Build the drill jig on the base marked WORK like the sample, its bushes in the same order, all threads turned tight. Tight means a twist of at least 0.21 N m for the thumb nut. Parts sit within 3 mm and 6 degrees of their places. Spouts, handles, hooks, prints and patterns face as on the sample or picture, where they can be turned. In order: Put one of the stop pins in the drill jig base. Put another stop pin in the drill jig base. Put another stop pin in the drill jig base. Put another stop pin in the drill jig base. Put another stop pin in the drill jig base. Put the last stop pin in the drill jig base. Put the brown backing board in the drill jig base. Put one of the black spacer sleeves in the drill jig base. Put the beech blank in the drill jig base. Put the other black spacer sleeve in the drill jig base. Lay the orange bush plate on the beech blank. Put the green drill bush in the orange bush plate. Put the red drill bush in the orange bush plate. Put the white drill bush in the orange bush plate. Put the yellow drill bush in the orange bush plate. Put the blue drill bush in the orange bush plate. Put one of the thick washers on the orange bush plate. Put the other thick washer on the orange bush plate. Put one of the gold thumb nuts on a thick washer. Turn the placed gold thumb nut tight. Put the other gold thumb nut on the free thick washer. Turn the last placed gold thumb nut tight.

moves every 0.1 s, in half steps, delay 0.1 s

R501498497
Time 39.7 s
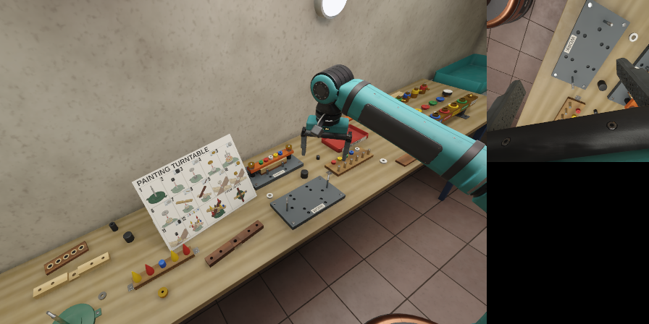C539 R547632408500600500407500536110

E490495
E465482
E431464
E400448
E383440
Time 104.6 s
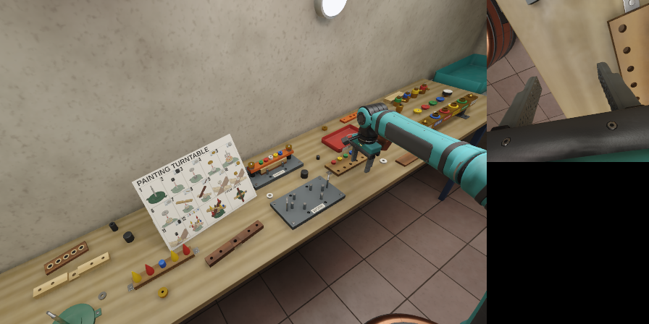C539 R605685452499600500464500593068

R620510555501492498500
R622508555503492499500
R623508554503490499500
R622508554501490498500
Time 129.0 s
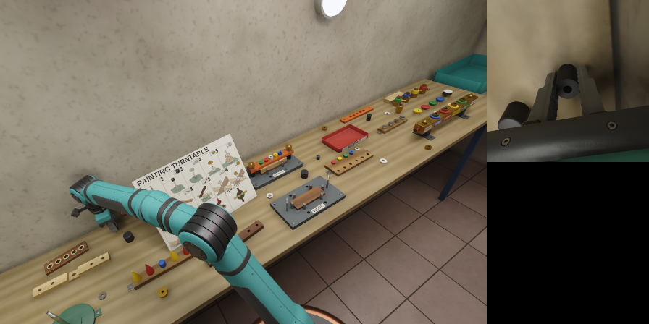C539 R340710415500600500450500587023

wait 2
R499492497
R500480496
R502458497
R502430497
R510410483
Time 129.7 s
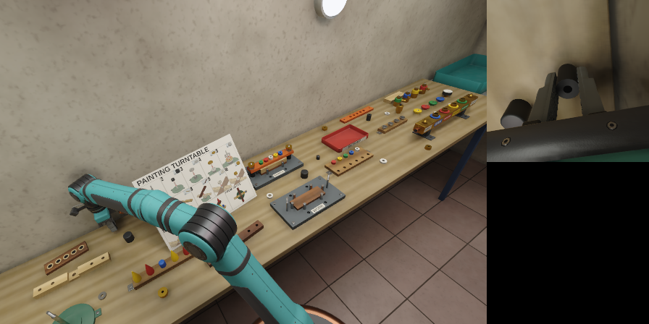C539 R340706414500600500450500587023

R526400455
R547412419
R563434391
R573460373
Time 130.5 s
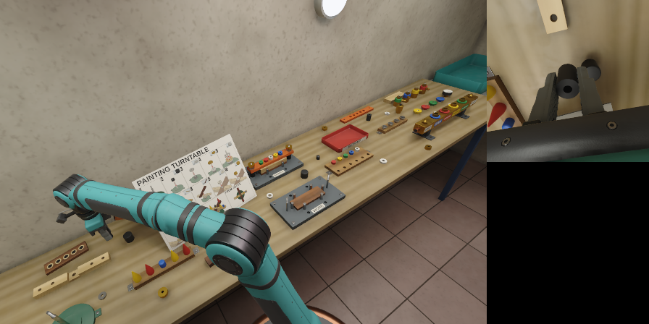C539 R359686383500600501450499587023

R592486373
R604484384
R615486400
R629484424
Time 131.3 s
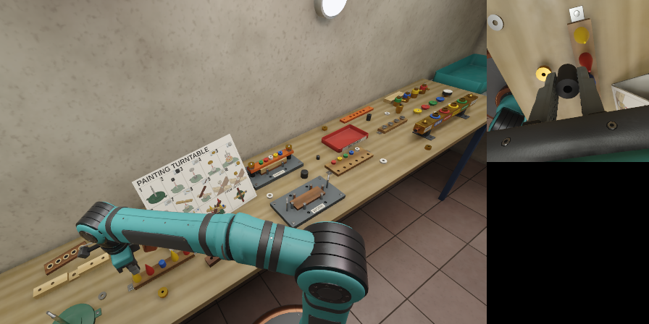C539 R400682353499600500450499587023

R643486552
R639484566
R635484574
R636484576
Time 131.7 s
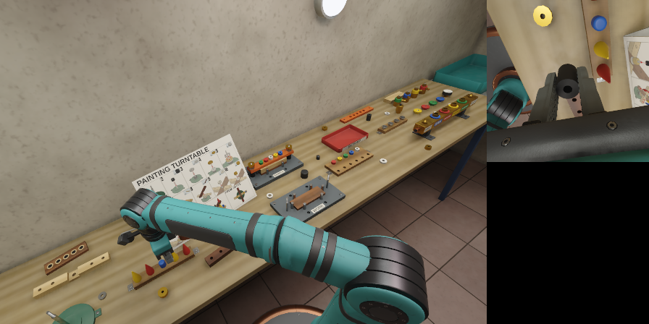C539 R425680363499600500450500587023

R636486576
R635486578
R633486577
R633484577
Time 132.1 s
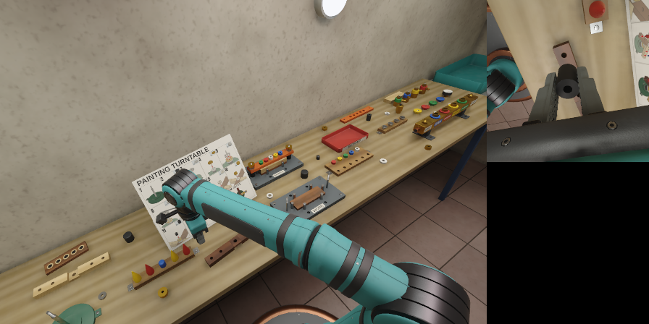C539 R449678376499600499450500587023

R635484578
R635484578
R634486580
R634486580
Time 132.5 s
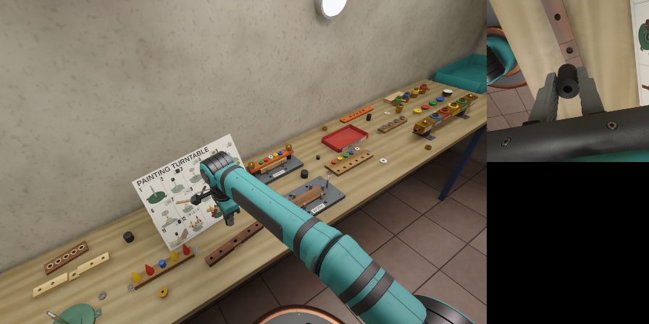C539 R472675390499600499450500587023

R635486578
R635486578
R637488579
R632496579
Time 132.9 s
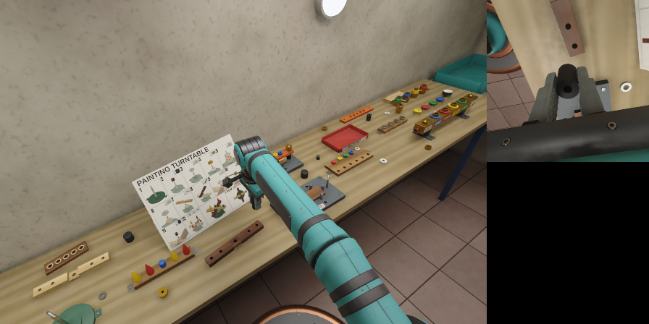C539 R496673403499600500450500587023

R625508575
R606524561
R576540544
R543548525
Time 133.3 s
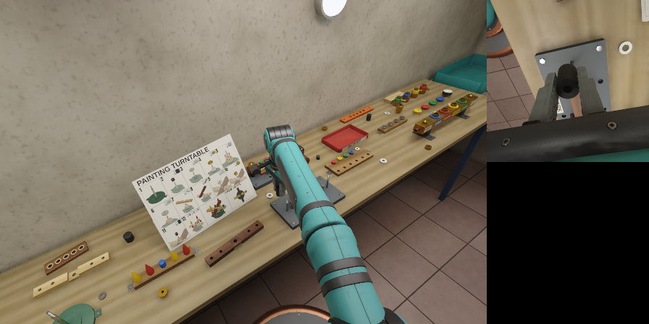C539 R517676415499600500450500587023

R519542511
R507528504
hold
R500502500
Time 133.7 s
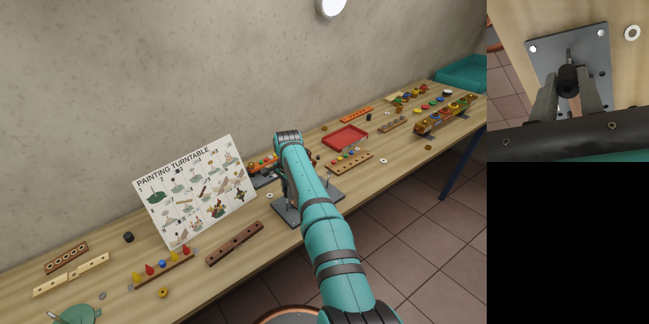C539 R521683418500600500450500587023

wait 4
R498498499
hold
hold
hold
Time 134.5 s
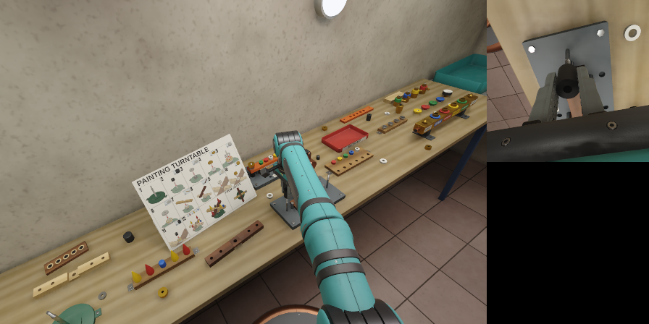C539 R520683418500600500450500587023

R501504498
R501510498
R501518498
R499524497
R499538497
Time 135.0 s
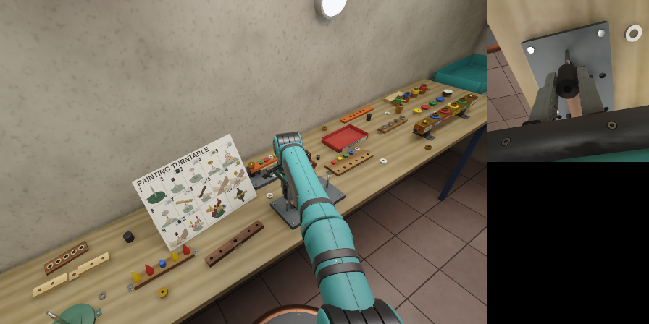C539 R520685418500600500450500587023

R498552499
R498562499
R498564499
R498562499
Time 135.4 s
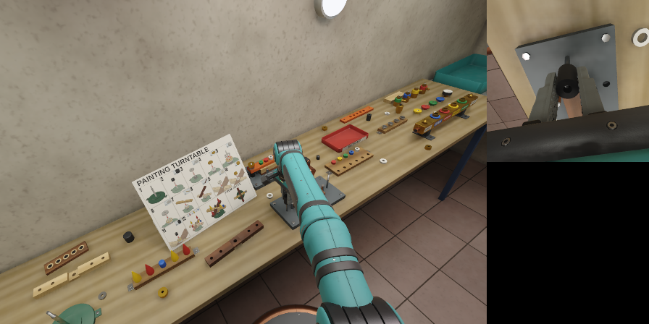C539 R520694418500600500450500587023

R501554498
R501538498
R499526497
hold
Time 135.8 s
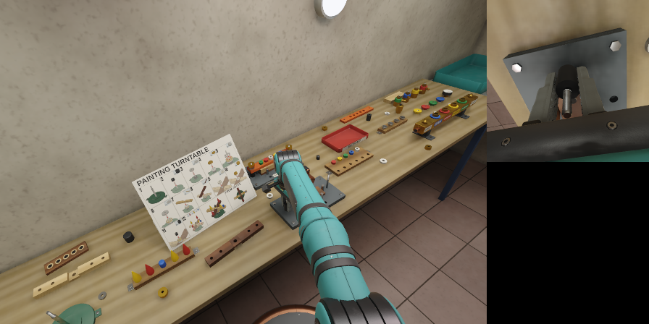C539 R520704418500600500450500587023

hold
hold
R501498498500500500513
hold
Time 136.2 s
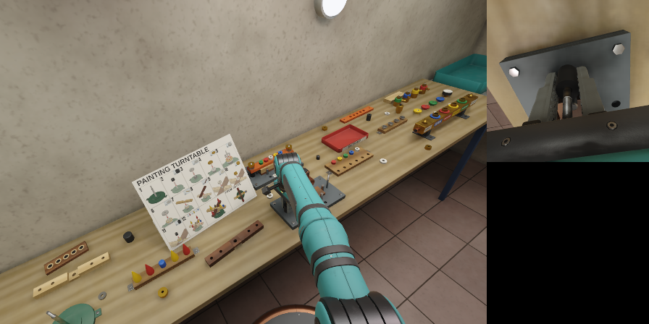C539 R520705418500600500450500587026

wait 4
R498496499
R498488499
R498474499
R501450498
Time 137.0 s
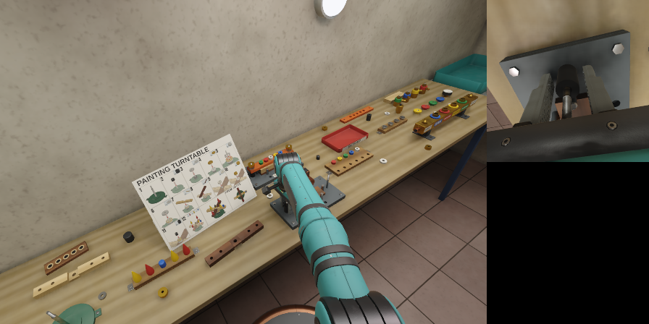C539 R520704418500600500450500587036

R501426498
R501404498
R499394497
R499400497
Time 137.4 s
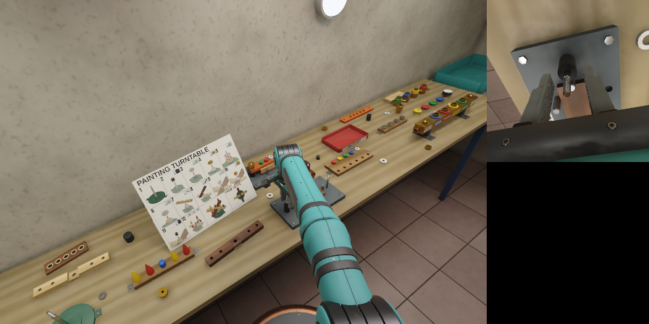C539 R520691418500600500450500587036

R499418497
R500442500
R500462500
hold
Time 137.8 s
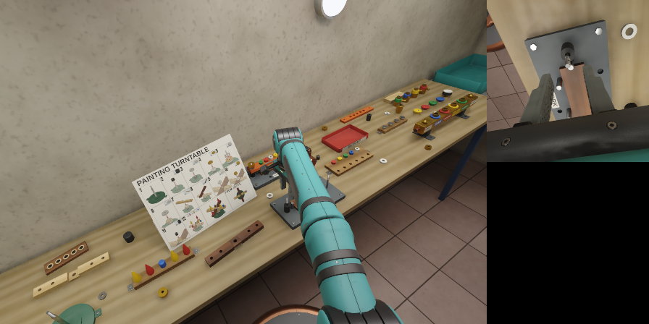C539 R520678418500600500450500587036

R499490497
hold
hold
hold
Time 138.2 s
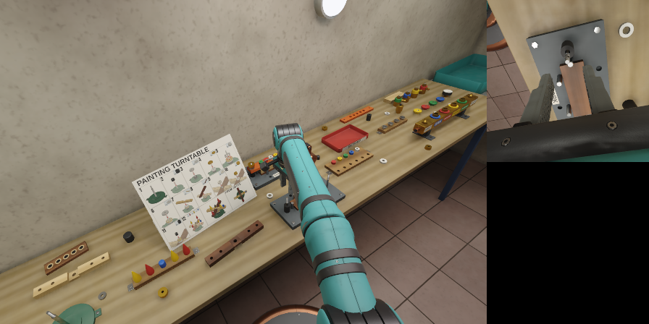C539 R520676418500600500450500587036

hold
B503498500
B507495500
B512491500
B517487500
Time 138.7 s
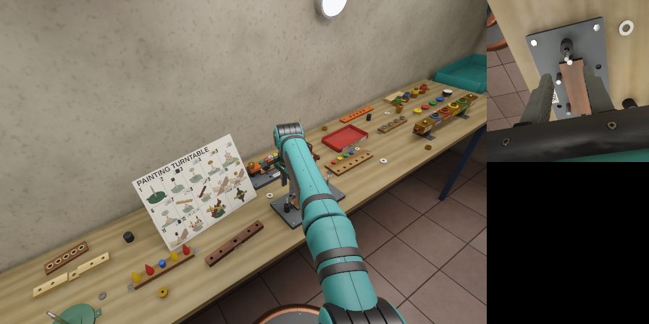C539 R523676420500600500450500587036

B523483500
B528480500
B533476499
B537473499
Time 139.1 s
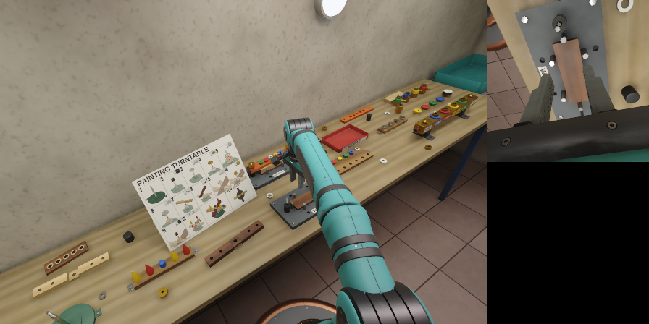C539 R534676427500600500450500587036

B541470499
B545467500
B549464500
B553462500
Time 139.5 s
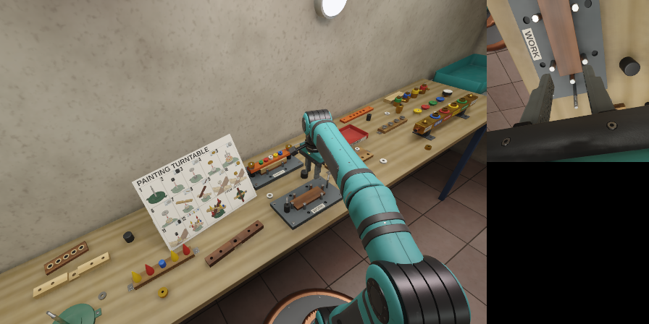C539 R552676438500600500450500587036

B556460499
B558458499
B560456499
B562454499
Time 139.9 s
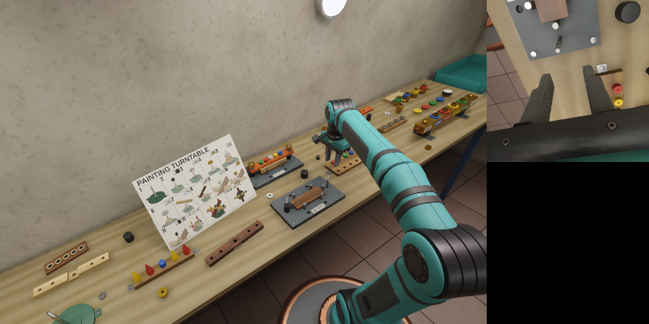C539 R577676453500600500450500587036

B564453499
B564453499
B565453500
B565453500
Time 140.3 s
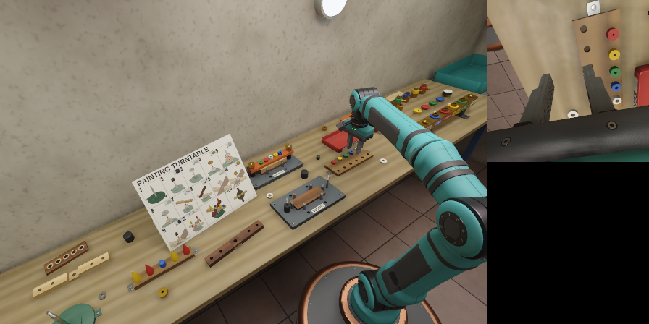C539 R604676470500600500451500587036

B565453499
B564453499
B562454499
B561456499
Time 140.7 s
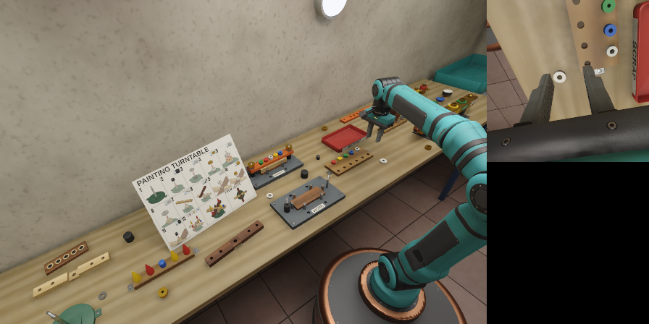C539 R634676489500600500451500587036

B559457499
B556459500
B553461500
R499498497 B550464499
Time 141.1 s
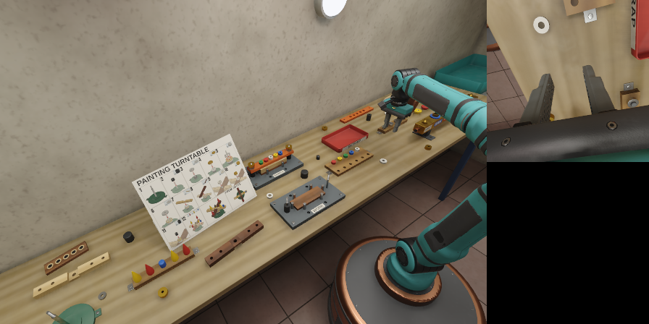C539 R658676503500600500451500587036

B547466499
B543469499
B538472500
B534475500
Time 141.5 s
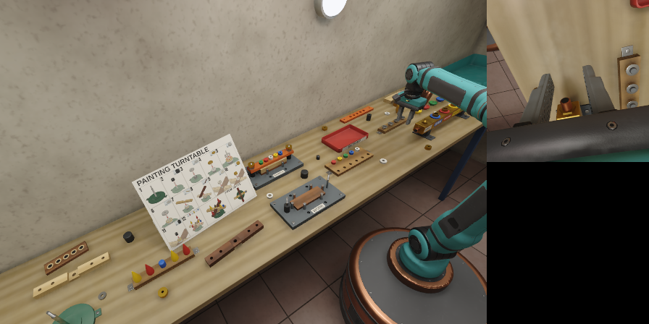C539 R674676513500600500451500587036

B529479500
B524482499
B519486500
B514490500
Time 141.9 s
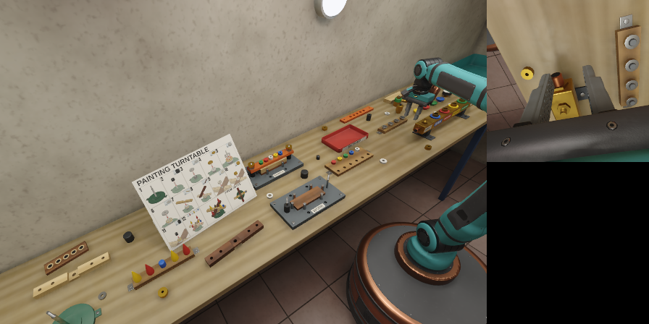C539 R685676520500600500451500587036

B509494500
hold
hold
hold
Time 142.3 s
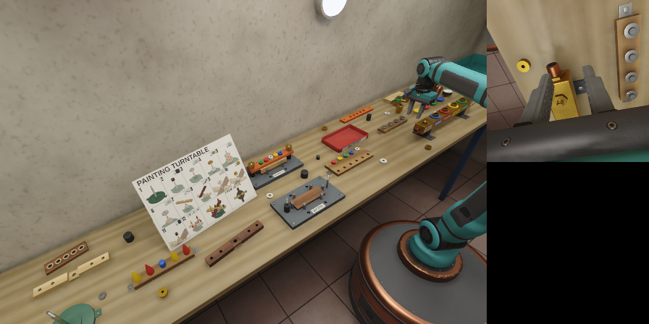C539 R687676521500600500451500587036

hold
hold
R502486501
R504474509
R513460535
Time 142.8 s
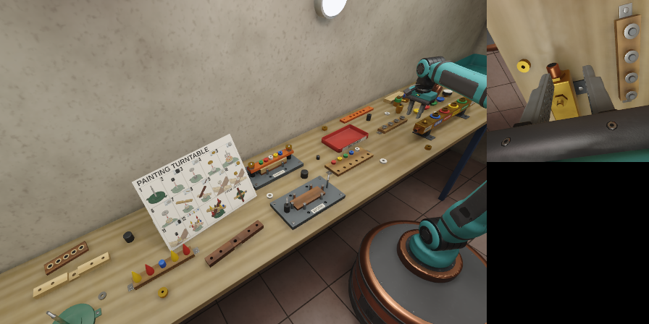C539 R687675522500600500451500587036

R521458565
R530462597
R538474616
R542486626
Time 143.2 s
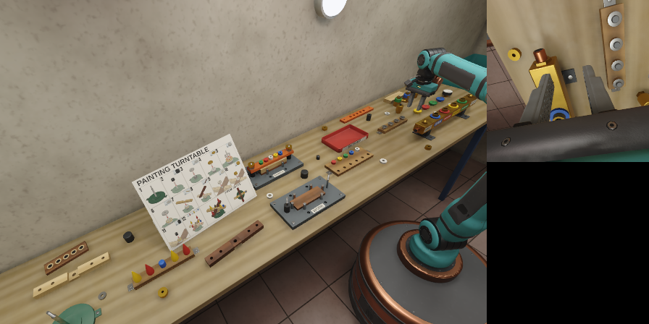C539 R691668534500600500451500587036

R543492627
R542496629
R543496627
R542498629
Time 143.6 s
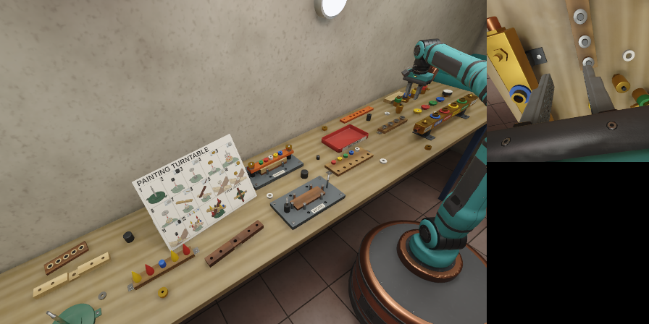C539 R700667560500600500451500587036

R542498629
R542498629
R543498627
R543498627
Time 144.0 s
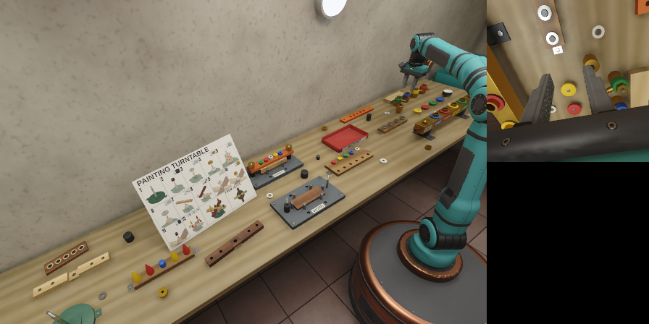C539 R706667580500600500451500587036

R545500628
R545500628
R543502627
R541508624
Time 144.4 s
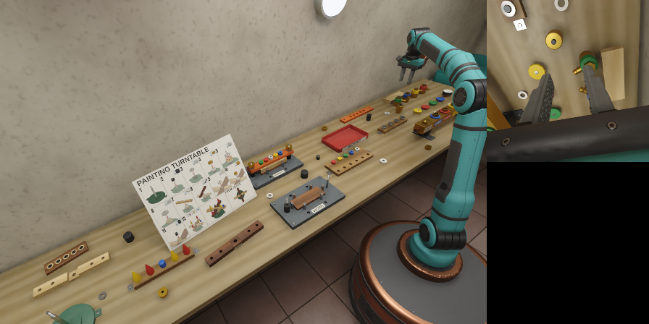C539 R715667606500600500451500587036

R540516617
R533528596
R526534572
R515534543
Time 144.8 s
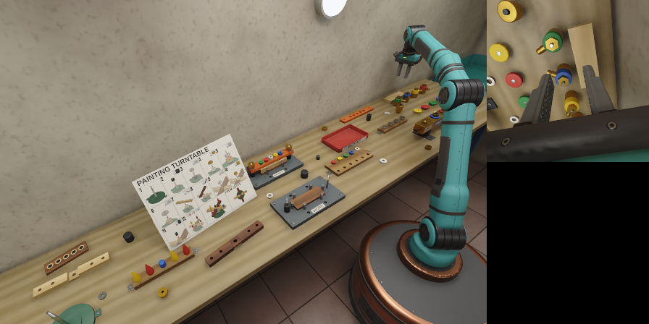C539 R721671624500600500451500587036

R507526520
R503514504
R501504498
hold
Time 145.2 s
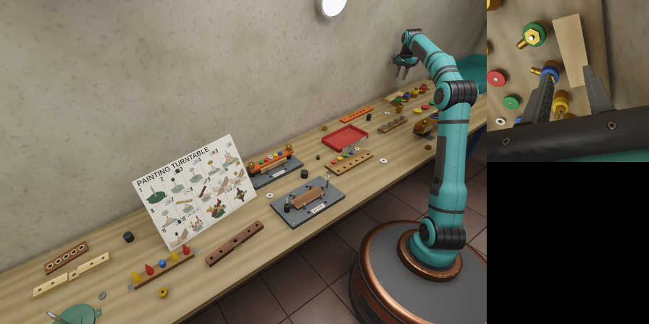C539 R722676628500600500451500587036

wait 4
R502496497
hold
hold
R500486496500500500532
R500478496
R500470500
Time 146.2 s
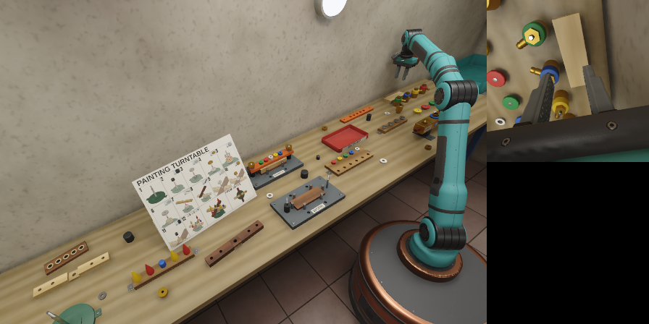C539 R722675628500600500451500587048

R499480502
R499522506500498500500
R496570507
R497600505
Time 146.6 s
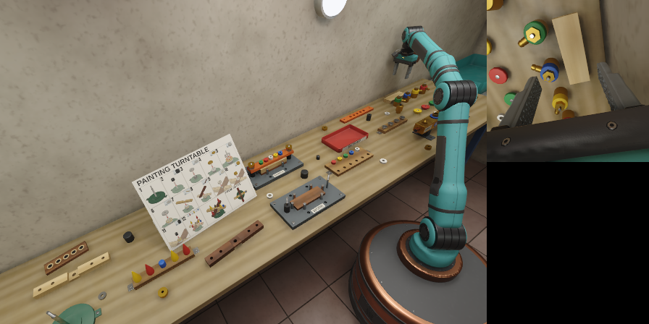C539 R722677629500600500450500587068

R498602503
R501584498
R501568498
R502546497
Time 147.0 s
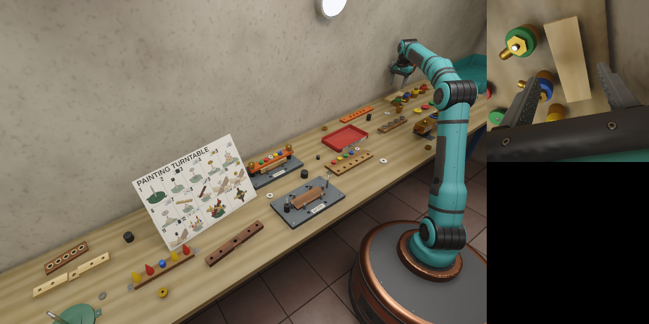C539 R721693630500600500450500587068

R501528498
R501512498
R501502498
hold
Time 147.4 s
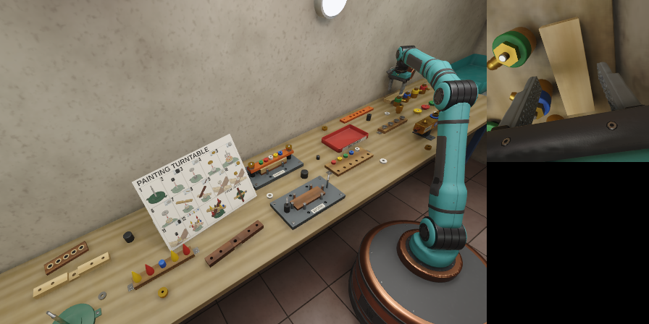C539 R721698630500600500450500587068

hold
R501508498
R501524498
R501546498
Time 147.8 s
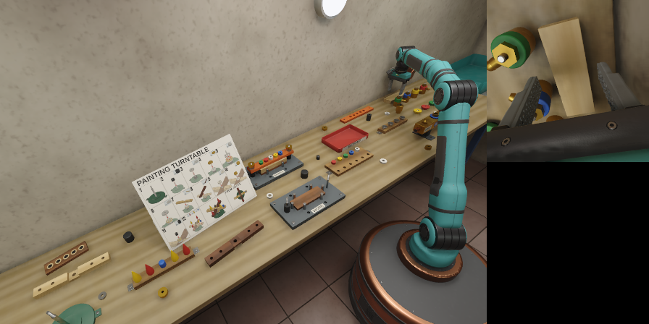C539 R721701630500600500450500587068

R501558498
R501552498
R501536498
R499516497
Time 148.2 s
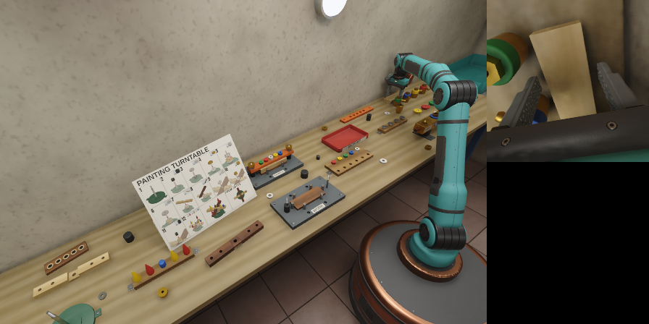C539 R721709630500600500450500587068

hold
hold
hold
R502496497500498500460
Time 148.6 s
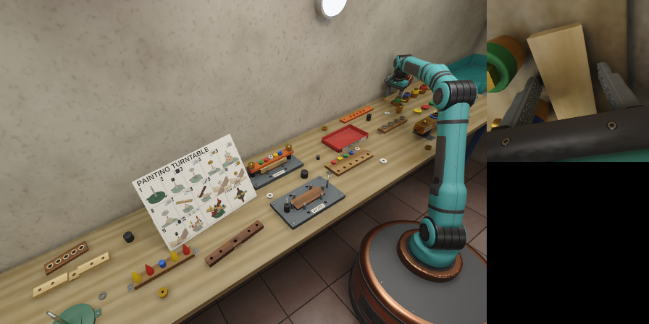C539 R721710630500600500450500587068

R502496497500498500460
R502496497500500500460
R501496498502500501490
R501496498502500501490
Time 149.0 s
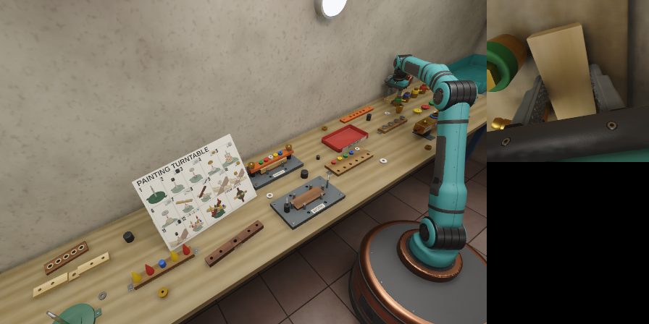C539 R721710630500600500450500587049

R501496498500500500490
hold
hold
hold
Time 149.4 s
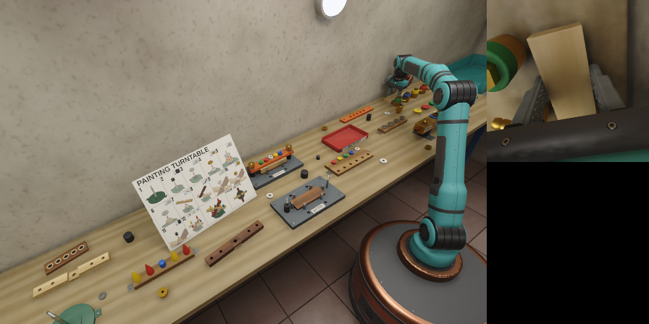C539 R721710630500600500450500587049

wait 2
R501486498
R501472498
R501444498
R498420492
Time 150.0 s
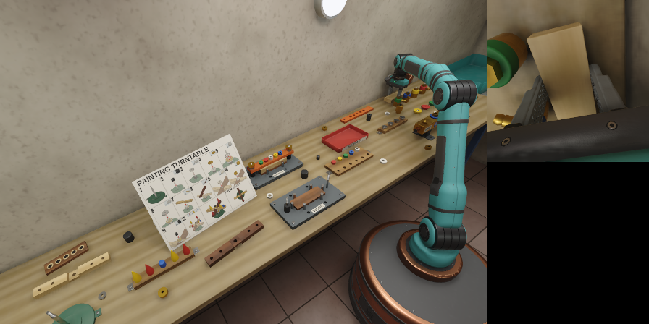C539 R721707630500600500450500587049

R478402471
R452400443
R419422407
R399448384
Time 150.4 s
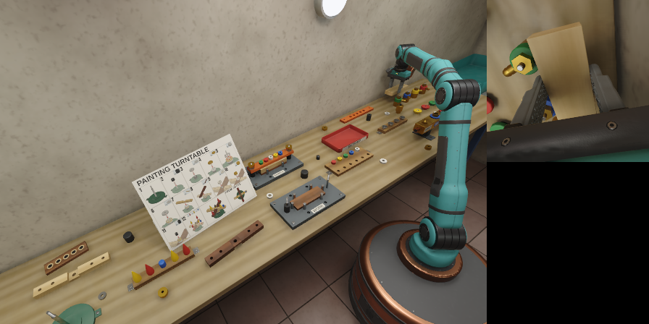C539 R714691622500600500450500587049

R386474370
R382484368
R382490368
R381492367
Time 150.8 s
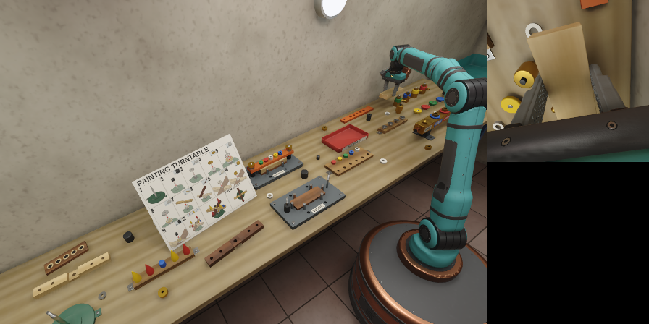C539 R694687599500600500450500587049

R382490365
R382490365
R382490365
R381490367
